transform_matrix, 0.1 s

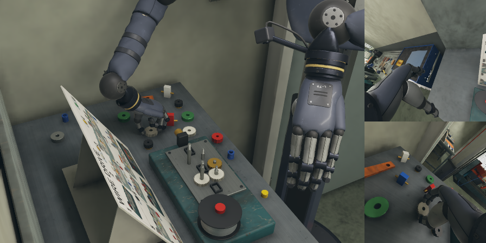R 104 -482 894, 0 0 -100, -66 76 0, 31, tips 15 24 124, 23 70 125, 6 70 125, -9 40 62, -21 40 55. L 503 -78 1239, 0 0 -100, -100 0 0, 96, tips 15 12 123, 21 -106 124, 4 -106 125, -13 -107 122, -28 -104 102. Camera 1074 -126 1739, -76 -20 -62, -26 97 0
right matrix: -0.755 -0.655 0.000 0.104 -0.655 0.755 -0.003 -0.482 0.002 -0.002 -1.000 0.894; gripper: 0.031; thumb: 0.015 0.024 0.124; index: 0.023 0.070 0.125; middle: 0.006 0.070 0.125; ring: -0.009 0.040 0.062; little: -0.021 0.040 0.055
left matrix: 0.000 -1.000 0.000 0.503 -1.000 0.000 0.000 -0.078 0.000 0.000 -1.000 1.239; gripper: 0.096; thumb: 0.015 0.012 0.123; index: 0.021 -0.106 0.124; middle: 0.004 -0.106 0.125; ring: -0.013 -0.107 0.122; little: -0.028 -0.104 0.102

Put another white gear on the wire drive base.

right matrix: -0.756 -0.655 -0.002 0.103 -0.655 0.756 -0.001 -0.481 0.002 0.000 -1.000 0.894; gripper: 0.016; thumb: 0.017 0.040 0.120; index: 0.023 0.063 0.124; middle: 0.006 0.063 0.123; ring: -0.010 0.040 0.059; little: -0.021 0.040 0.054
